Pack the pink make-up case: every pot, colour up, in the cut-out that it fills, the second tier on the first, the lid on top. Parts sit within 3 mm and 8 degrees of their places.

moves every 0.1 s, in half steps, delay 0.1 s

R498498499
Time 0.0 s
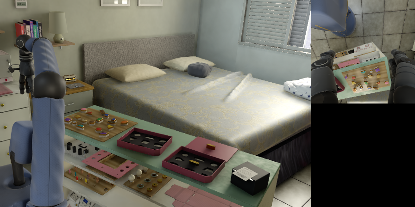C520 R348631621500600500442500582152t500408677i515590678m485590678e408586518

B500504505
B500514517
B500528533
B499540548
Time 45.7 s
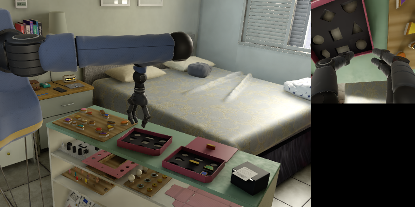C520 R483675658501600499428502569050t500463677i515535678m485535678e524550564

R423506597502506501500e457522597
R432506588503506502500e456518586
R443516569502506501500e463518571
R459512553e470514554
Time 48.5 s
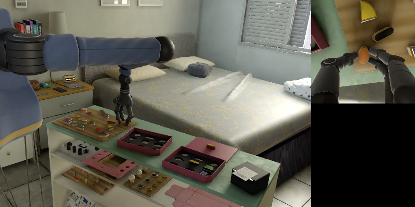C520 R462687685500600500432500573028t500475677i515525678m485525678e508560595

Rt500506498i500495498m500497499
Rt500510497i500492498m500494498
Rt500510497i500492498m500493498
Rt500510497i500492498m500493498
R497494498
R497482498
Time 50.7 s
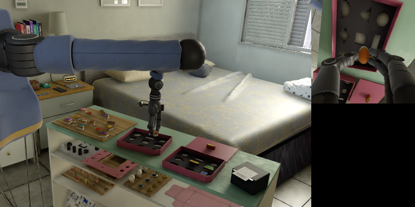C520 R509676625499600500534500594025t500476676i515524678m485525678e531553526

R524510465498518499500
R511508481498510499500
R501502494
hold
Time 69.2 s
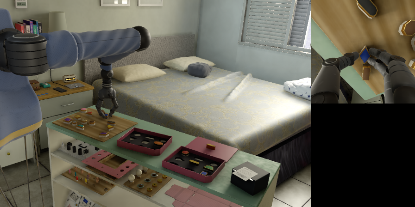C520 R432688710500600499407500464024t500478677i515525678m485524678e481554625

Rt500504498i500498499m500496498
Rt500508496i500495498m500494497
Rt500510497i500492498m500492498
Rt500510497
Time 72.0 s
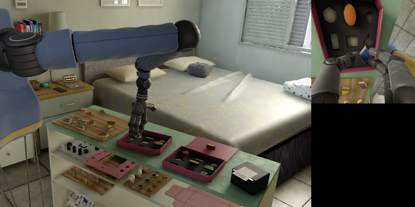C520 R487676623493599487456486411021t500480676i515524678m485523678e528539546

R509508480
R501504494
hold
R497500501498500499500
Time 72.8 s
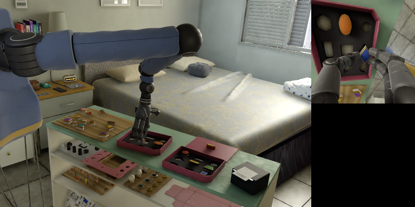C520 R490680618493599485460484410021t500480676i515524678m485523678e528540542

R497514498t500505498i500495498m500495498
R497518498t500504499i500496499m500495499
R498518499m500496499
R498514499t500504499i500497499
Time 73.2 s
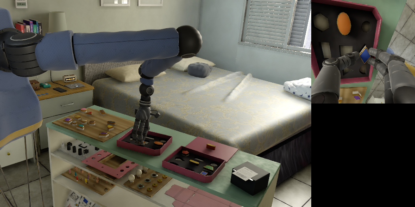C520 R490683618493599485460484410022t500479677i515524678m485523678e529542543

R497510498m500497499
R496504500
R497502501i500498499
hold
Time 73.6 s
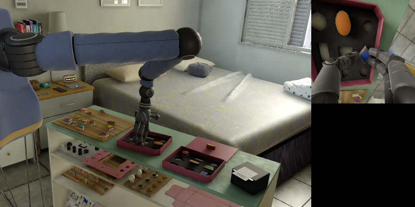C520 R490686618493599485460484410022t500479677i515524678m485523678e529544544

Rt500503498
Rt500503499
hold
Rt500502500i500498500m500498500
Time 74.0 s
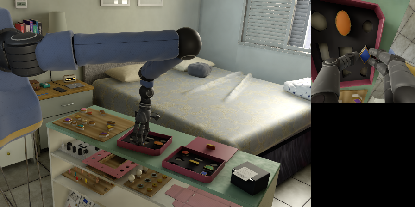C520 R490686618493599485460484410023t500478676i515524677m485523678e529544544

R497496498t500501500i500499500m500499500
Rt500499500i500501500m500501500
R498494499t500498500i500502500m500502500
R497494501t500497500i500503500m500503500
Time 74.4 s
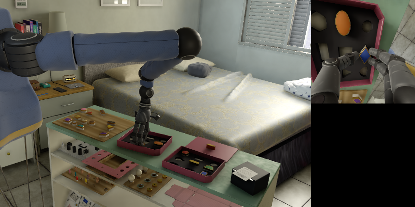C520 R490686617493599485460484410025t500477677i515525678m485524678e529544544

Ri500503500
R496494500t500496500i500501500
R498484499i500499500
R498472499
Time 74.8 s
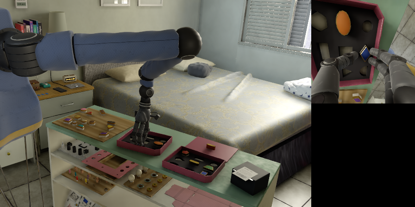C520 R490684618493599485460484410031t500473677i515527678m485527678e529543543

R497468498
R497472498e500484491
R497482501
R497492501500500500500
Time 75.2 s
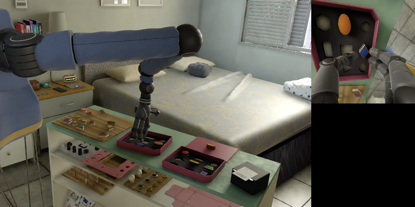C520 R490679617493599486460484410032t500472677i515526678m485527678e528540542

hold
hold
R483494509t500496500i500504501m500503500
R467490518501500498500t500488500i500512501m500512500
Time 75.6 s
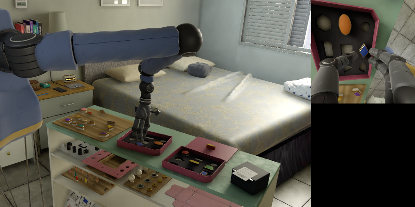C520 R489679618493599486460484410033t500471677i515527678m485527678e528540543

R447486530501498498500i500512500
R431484537503498499500e489496549
R413486549504498497500e483498571
R401490557504498497500e477500586
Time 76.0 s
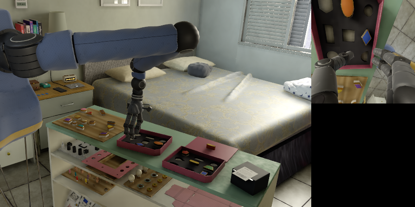C520 R478677625494599487460486409055t500461677i515538678m485538679e527539550

R394494562503498499500e473504593
R392496561504498500500e467508592
R392496561505496498500e460508595
R393496559505496498500e456512595
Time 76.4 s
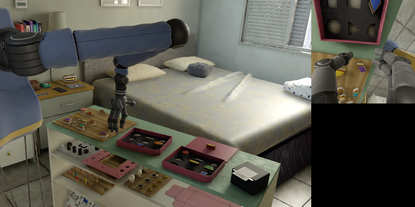C520 R455676638496599489462489408056t500460677i515539678m485538678e520539571

R394496562e455512592
R394498562504498500500e448512592
R395498560505498498500e446512589
R393498559505496498500e438512589
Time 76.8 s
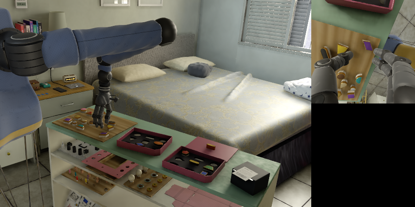C520 R432676652497600492464492407056t500460677i515539678m485539678e509540593

R395496560505496498500e432512588
R395498560505498498500e430512584
R394496562504498500500e428514579
R392498561504498500500e426514575
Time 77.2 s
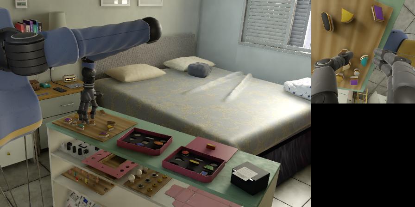C520 R407676667499600495466495406056t500460677i515539678m485539678e489543618

R392502561505498498500e422516573
R398506560505496498500e414518571
R409510552505496498500e423518560
R424512542
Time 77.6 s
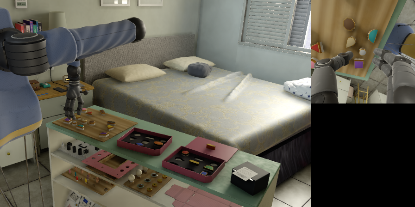C520 R385677680500600498468498405056t500460677i515539678m485539678e471546633

R444514530
R460514521503500499500
R478508511
R490504501
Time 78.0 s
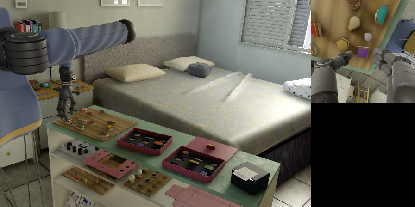C520 R376680685500600499468499405056t500460677i515539678m485539678e462549639

R498502499502500501500
hold
hold
hold
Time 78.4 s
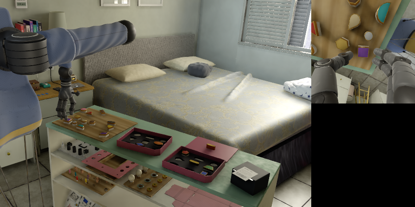C520 R376681685500600500468500405056t500460677i515539678m485539678e463549638

hold
hold
R497500498
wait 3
R499508497t500506499i500495500m500494499
R500518496
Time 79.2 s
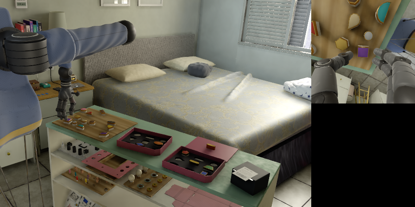C520 R376681685500600500468500405056t500460677i515539678m485539678e463550638

R502524497t500506500i500495500m500495500
R500524500t500505500i500495500m500496500
R498518499t500505500i500495500m500496500
R497510498t500505500i500495500m500495500
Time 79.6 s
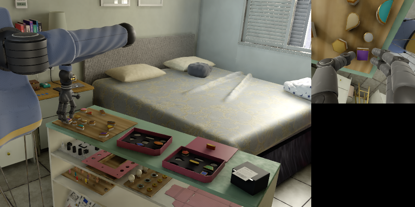C520 R377686684500600500468500405043t500467677i515533678m485533678e463553639

Rt500505500i500495500m500495500
Rt500505500i500495500m500496500
R497498501t500501500i500499500m500499500
Rt500504498i500497499m500497499
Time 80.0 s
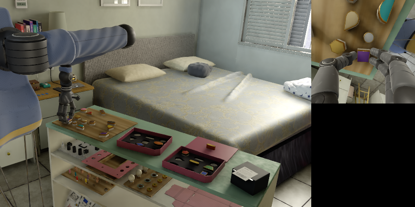C520 R377687684500600500468500405034t500472677i515528678m485528678e463554639

Rt500508497i500495498m500494498
Rt500510497i500493498m500493498
hold
Ri500493498m500493498
R498496499
R498484499
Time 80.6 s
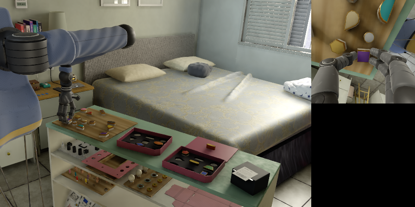C520 R377688684500600500468500405032t500473676i515528678m485528678e463554639

R501468498
R513454493500502500500e519466487
R529446484
R549450475
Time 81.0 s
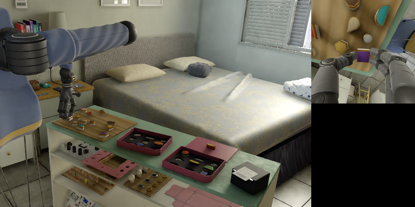C520 R379681683500600500468500405032t500473676i515528678m485528678e465550637

R567462467500502500500
R586480457
R601490451498502499500e585486431
R606496450498504499500e583486425
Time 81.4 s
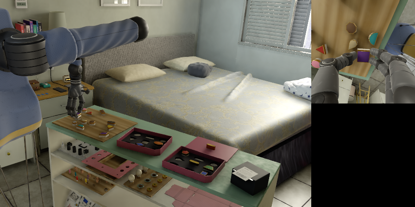C520 R399674674500600501466500406032t500473676i515528678m485528678e483543623

R607498448e582490420
R606500447498502499500e580494414
R606498447498502499500e575494411
R606498447498504499500e574494406
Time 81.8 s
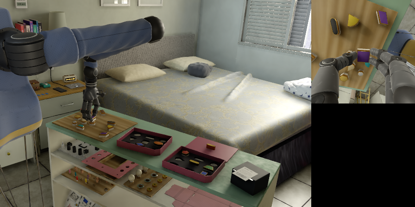C520 R419674664500600500465500406032t500473676i515528678m485528678e496541610

R606496450e567494405
R607498448500502500500e563494400
R606498447500502500500e556496401
R606496447498504499500e551498400
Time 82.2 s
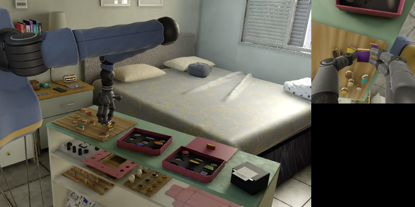C520 R446674652499600500463500407032t500473676i515528678m485528678e514539583

R605498449e547500400
R606498450501504498500e541500399
R606498447e537500397
R606500447498502499500e533504401
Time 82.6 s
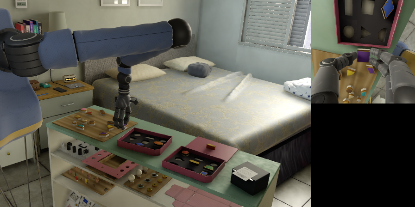C520 R467674642500600500460500408032t500473676i515528678m485528678e522538566

R604506450498502499500e527508407
R591514457e520512424
R572514465501502498500e517528434
R554516473e514542442
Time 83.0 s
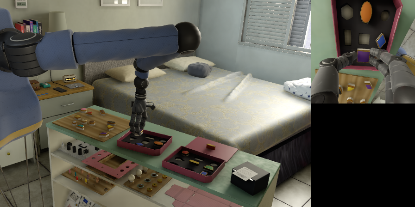C520 R489676632499600500459500409032t500473676i515528678m485528678e528539546

R537516479498502499500e510536462
R519510490e505518482
R504502497e502502497
R496500500501500498500e500504500
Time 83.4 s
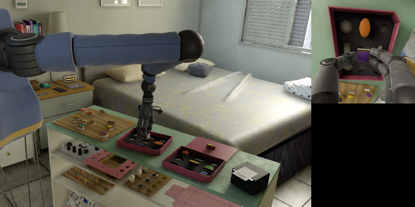C520 R496680629499600500458499409032t500473676i515528678m485528678e530545538

hold
R498498499
R498498499
hold
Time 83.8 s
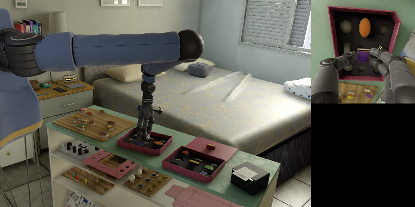C520 R496680628500600500458500409032t500473676i515528678m485528678e530545538

hold
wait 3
R497494501
hold
hold
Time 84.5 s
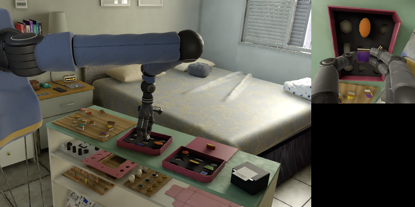C520 R496680629500600500458500409032t500473676i515528678m485528678e530545538

hold
R498506499t500507498i500494499m500494499
R498516499t500506499i500495499m500495499
R497520498t500505499i500496499m500496499
R496518500t500504499
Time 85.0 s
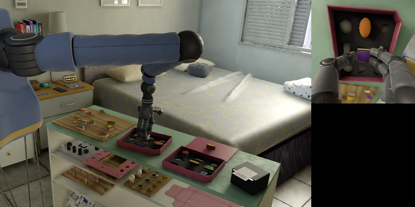C520 R496682629500600500458500409033t500473676i515528678m485528678e530546538

R497514501i500497499m500497499
R498510499t500504499
R498506499
R497504498
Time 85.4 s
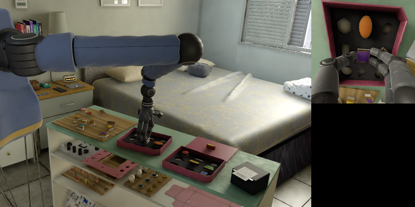C520 R496686629500600500458500409033t500472677i515528678m485528678e530549539

Rt500503499
hold
hold
R498496499t500502500i500499500m500499500
R498494499t500501500i500501500m500501500
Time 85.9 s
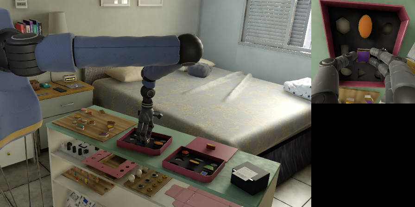C520 R496687629500600500458500409034t500472677i515528678m485528678e530549539

Rt500499500i500502500m500502500
Rt500497500i500503500m500503500
R497496501t500496500i500504500m500504500
R497492501t500495500i500502500m500503500
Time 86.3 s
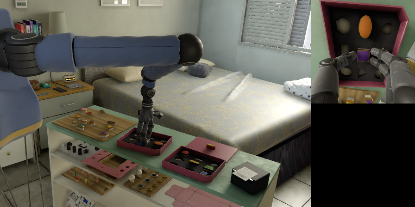C520 R496686629500600500458500409038t500470677i515531678m485531678e530549539

R498482499m500501500
R497472498
R496466500
R497468501
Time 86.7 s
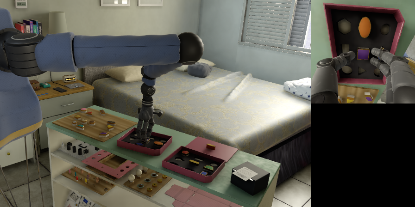C520 R496682629500600500458500409044t500466677i515532678m485533678e530547538

R497480501
hold
hold
hold
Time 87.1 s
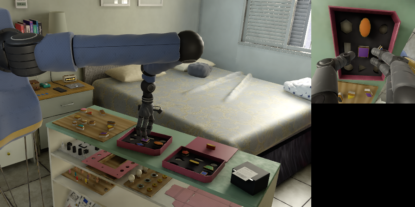C520 R496679629500600500458500409044t500466677i515532678m485533678e530546537

R482494504t500499500i500501500m500501500e498496512
R464488512e496494523
R444484521500502500500e494496536
R430484527e490496550
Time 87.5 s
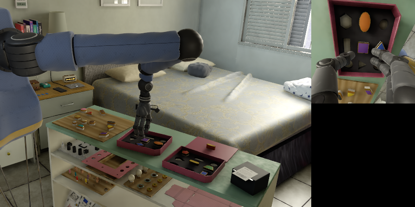C520 R491678631500600500458500409046t500465677i515533678m485533678e529545540

R410486534
R395488540500502500500
R387492542
R388494540500502500500e471502592
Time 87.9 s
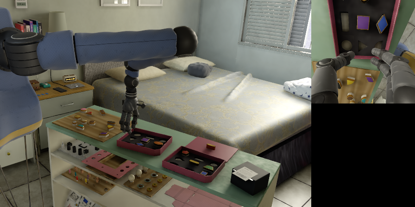C520 R469676639500600500457500410046t500465677i515533678m485533678e525544559

R387496542500502500500e463504598
R390496541500502500500e459510597
R390498541500502500500e460512592
R390496541e451506596
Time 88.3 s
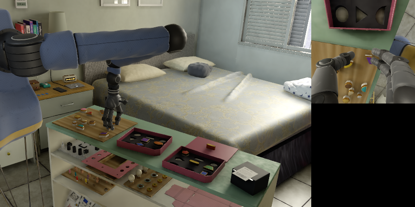C520 R445676649500600500455500411046t500465677i515533678m485533678e516545582

R387500542500502500500
R387498542
R389500543502502501500
R392506540e438520582
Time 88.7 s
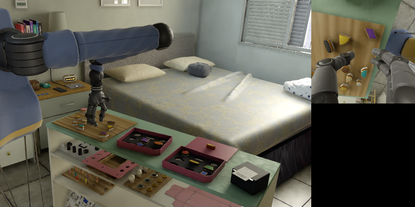C520 R420676658500600500454500411046t500465677i515533678m485533678e502548603

R405510534500502500500e440516574
R420512528e448520560
R440512521e463520541
R458514513e476518526
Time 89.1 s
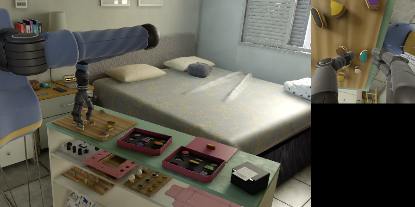C520 R403679664501600500453500412046t500465677i515533678m485533678e490551617

R477510508e488512516
R492506502
R497498501
hold
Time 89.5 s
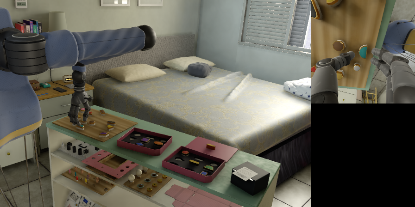C520 R401681665500600500453500412046t500465677i515533678m485533678e488552620

hold
hold
R497508501500504500500t500506500i500495500m500495500
R498520499500506500500
R498526499t500506500i500495500m500495500
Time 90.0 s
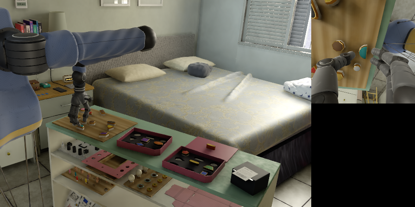C520 R400682665500600500451500413041t500467677i515531678m485531678e488553620

R497524501t500506500i500495500m500495500
R497516501t500506500i500495500m500495500
R498508499t500506500i500495500m500495500
R497502498t500506500i500495500m500495500
